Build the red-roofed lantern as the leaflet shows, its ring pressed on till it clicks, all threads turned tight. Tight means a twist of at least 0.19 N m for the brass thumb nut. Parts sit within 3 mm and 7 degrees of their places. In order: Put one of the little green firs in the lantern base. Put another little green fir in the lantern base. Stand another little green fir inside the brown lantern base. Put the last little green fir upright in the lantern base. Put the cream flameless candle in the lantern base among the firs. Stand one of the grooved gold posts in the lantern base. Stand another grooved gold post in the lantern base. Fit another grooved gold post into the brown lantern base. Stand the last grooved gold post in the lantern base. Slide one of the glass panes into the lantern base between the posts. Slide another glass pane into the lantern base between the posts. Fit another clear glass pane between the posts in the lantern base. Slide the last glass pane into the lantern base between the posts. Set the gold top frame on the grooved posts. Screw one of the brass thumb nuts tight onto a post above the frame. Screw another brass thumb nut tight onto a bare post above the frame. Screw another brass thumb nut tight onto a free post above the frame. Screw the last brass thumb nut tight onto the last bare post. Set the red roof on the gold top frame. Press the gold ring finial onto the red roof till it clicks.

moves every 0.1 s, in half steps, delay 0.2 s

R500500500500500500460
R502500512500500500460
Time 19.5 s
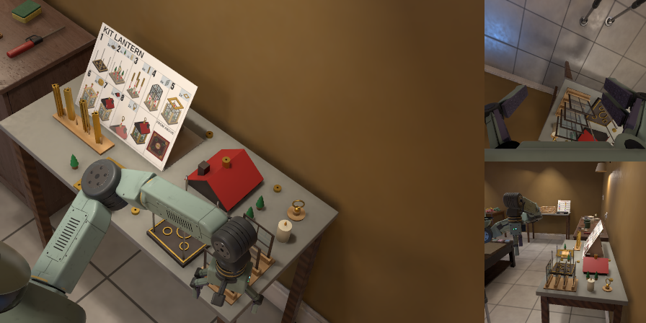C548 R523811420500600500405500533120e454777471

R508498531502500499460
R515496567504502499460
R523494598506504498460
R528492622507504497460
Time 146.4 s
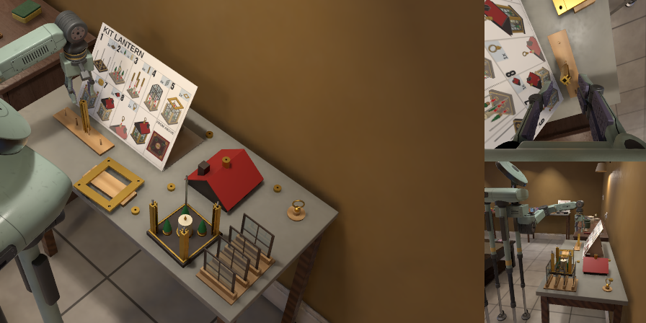C548 R411830600500600500412500452044e349786538

hold
R502500499
hold
hold
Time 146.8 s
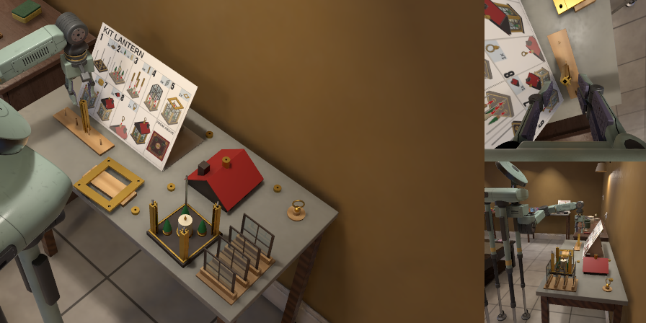C548 R411831601500600500412500452044e349787538

hold
R501516497500500500488
R500532496
R501546497
R500550500500498500500
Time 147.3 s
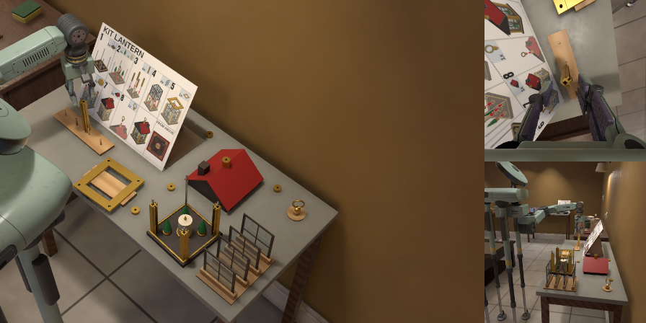C548 R412833600500600500412500452042e348787538

R500542500
R500528500
R499514498
hold
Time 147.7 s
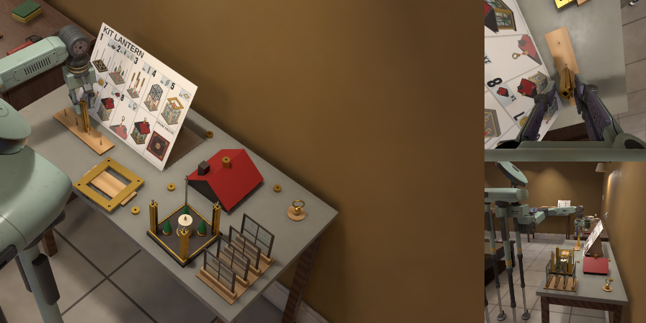C548 R412841600500600500413500451032e347791538

hold
R500498500500500500482
hold
hold
hold
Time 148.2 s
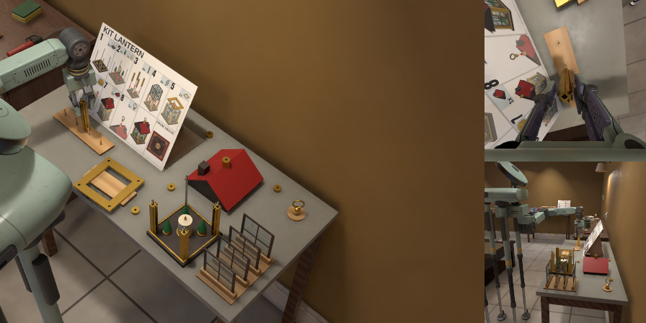C548 R412843600500600500413500451032e347792538

hold
hold
hold
R500500500500500500490
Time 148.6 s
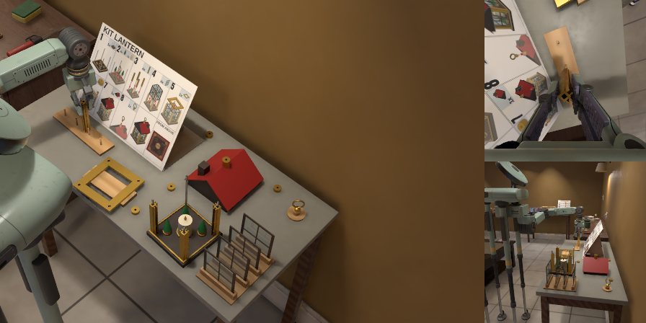C548 R412842600500600500413500451022e347792538

hold
hold
hold
hold
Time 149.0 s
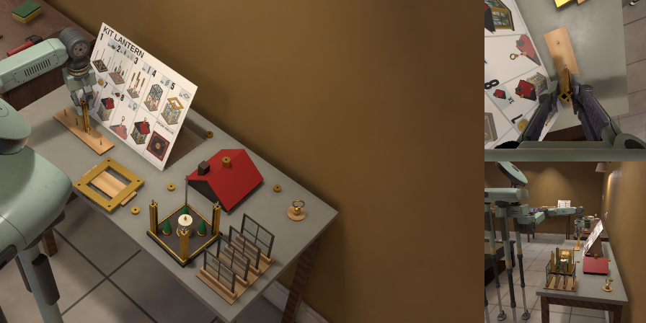C548 R412842600500600500413500451021e347792538

R500480500
R502460499
R510450492500496500500
R523454481501492502500
R552456456500482500500
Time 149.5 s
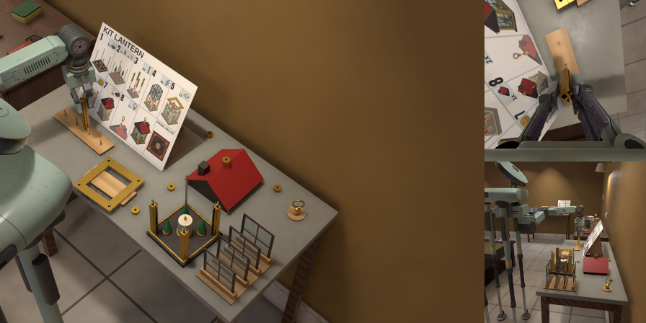C548 R412839600500600500413500451021e347790538

R577458434500474500500
R591460420500468500500
R596460416500464500500
R600458414499462498500
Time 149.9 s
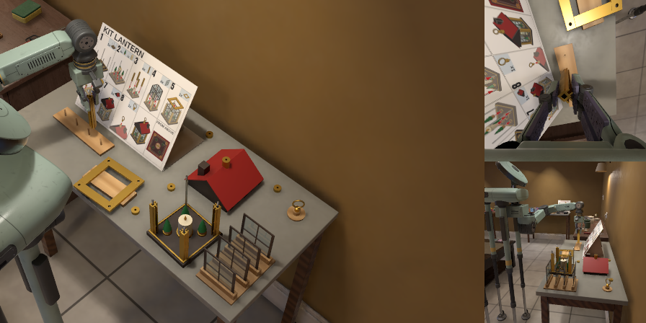C548 R421830592500600500419500441021e350784538

R602458414497464499500
R600458414497464499500e558464523
R599458412499464498500e565470524
R601456412499462498500e574482531
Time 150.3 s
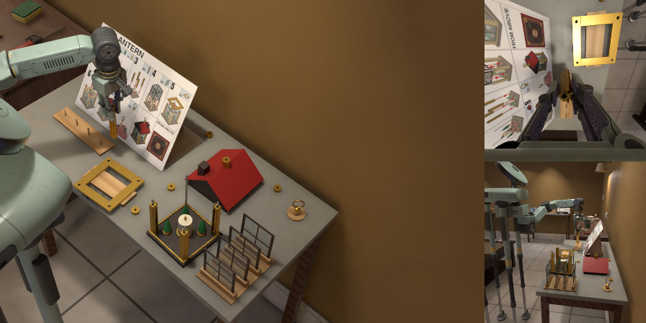C548 R441821574499600501437500423021e359774541

R600454414499464498500e583482532
R600454414497464499500e593488535
R596454416500464500500e600488530
R598454415500464500500e607484521
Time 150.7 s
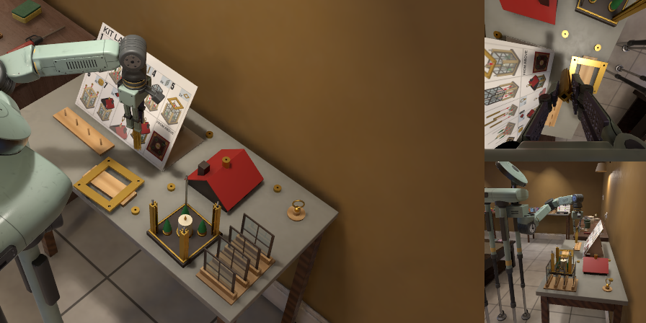C548 R461812556500600500458500409021e374769546

R598454415500464500500e613484514
R592458422499466498500e607480504
R580464430499468498500e599490500
R561476447499476498500e576492496
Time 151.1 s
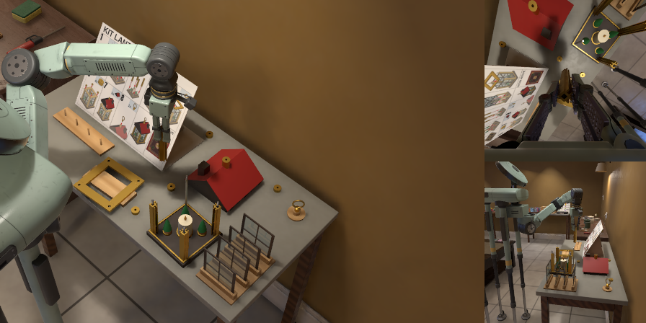C548 R481803539499600500483500401021e396766551

R545490461499484498500e552494495
R523508481499492498500
R509520495500496500500
R501518502500498500500
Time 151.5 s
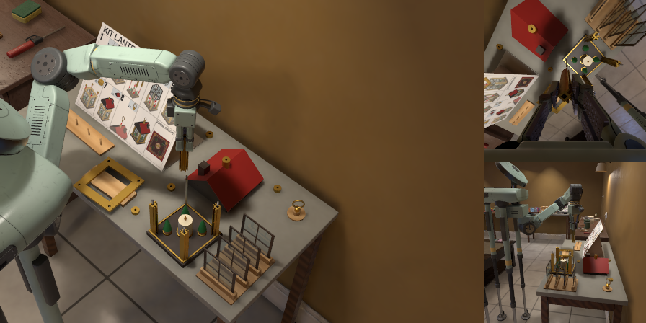C548 R495798527499600500500500400021e412763550

R500508500
hold
hold
hold
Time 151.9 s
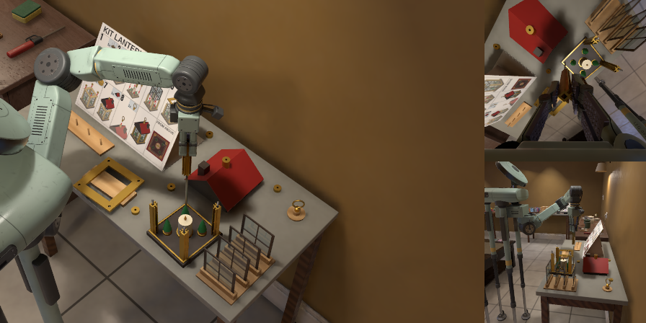C548 R496801526500600500502500400021e413764550

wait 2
R500502500
R501504502
R501508502
R502510499
R502510499
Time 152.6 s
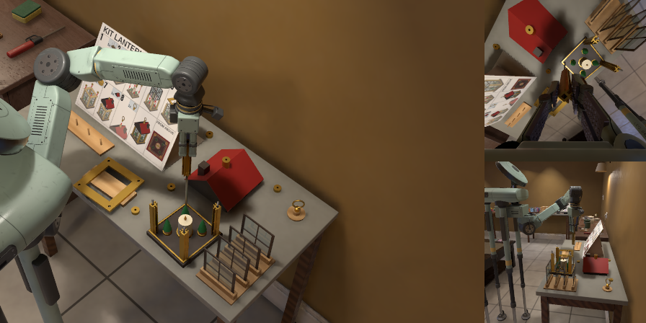C548 R496801526500600500502500400021e413764551

R500510500
R500510500
R500512500
R500512500
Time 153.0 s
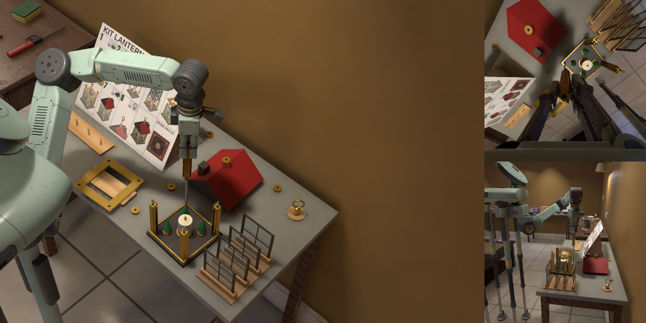C548 R496803526500600500502500400021e413765551

R500510500
R500510500
R500510500
R500510500
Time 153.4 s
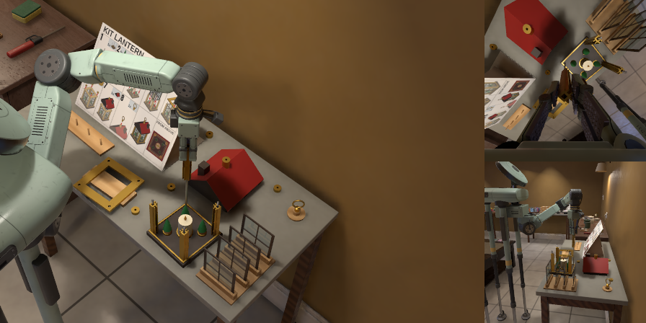C548 R496805526500600500502500400021e412766552

R500510500
hold
R500502500
R500500500
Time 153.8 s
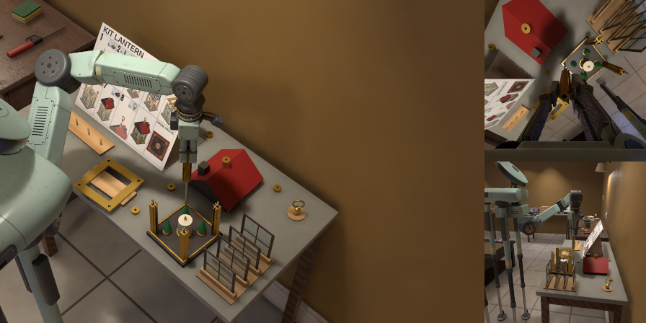C548 R496808526500600500502500400021e412767552

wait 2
R498516501
R498534501
R500548500499500498500
R500558500
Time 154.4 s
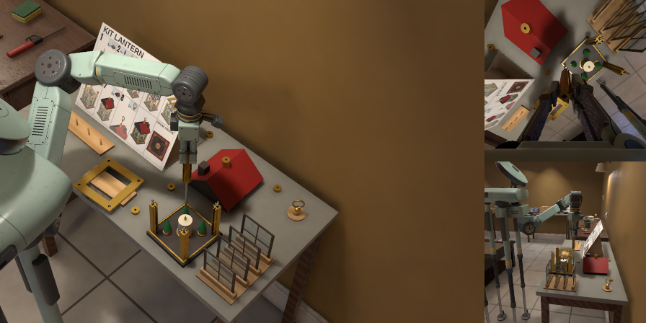C548 R496809526500600500502500400021e412767552

R500568500
R498578501502500499500
R500584500
R500580500
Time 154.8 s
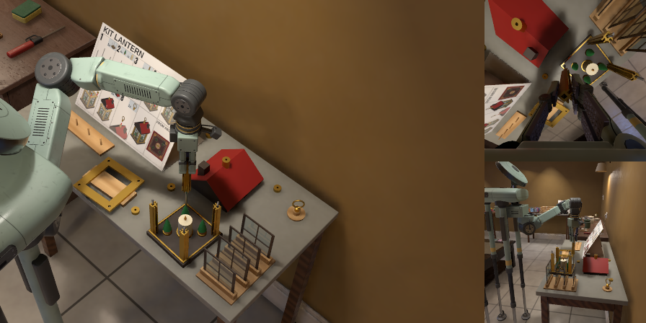C548 R496821526500600500502500400021e411772555

R500562500
R500542500
R500528500
R500518500
